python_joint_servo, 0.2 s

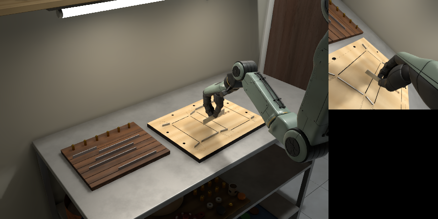R joints 13 0 112 8 -75 -19, 564 -69 88, 1 -8 -100, 100 10 1, 0, tips 20 48 149, 31 65 150, 8 64 150, -14 51 67. Torso joints 737. Camera -299 771 798, 71 -49 -50, -57 -82 -1
arm.servo_j([0.223, 0.002, 1.951, 0.134, -1.309, -0.338])
arm.gripper.move(0.000)
arm.move_thumb(0.020, 0.048, 0.149)
arm.move_index(0.031, 0.065, 0.150)
arm.move_middle(0.008, 0.064, 0.150)
arm.move_ring(-0.014, 0.051, 0.067)
torso.move(0.737)

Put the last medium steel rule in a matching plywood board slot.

arm.servo_j([0.360, -0.017, 1.972, 0.195, -1.334, -0.478])
arm.move_thumb(0.021, 0.057, 0.145)
arm.move_index(0.030, 0.060, 0.148)
arm.move_middle(0.007, 0.060, 0.147)
